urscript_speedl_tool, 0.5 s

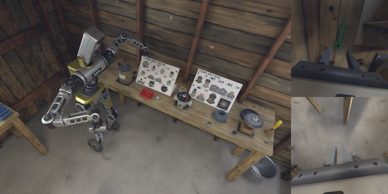R -291 1128 603, 5 94 -35, -99 0 -15, 17. L 35 1270 1655, 7 100 -6, -56 -1 -83, 46. Base. Camera 1352, 2 75 67, 100 -2 0

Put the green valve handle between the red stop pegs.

speedl(in_tool([0.000, 0.000, 0.000, 0.00, 0.00, 0.00]), a=5) # right
rq_move(215) # right
speedl(in_tool([-0.008, 0.001, 0.075, 0.00, 0.00, 0.00]), a=5) # left
rq_move(149) # left
set_base([0.000, 0.000, 0.000])
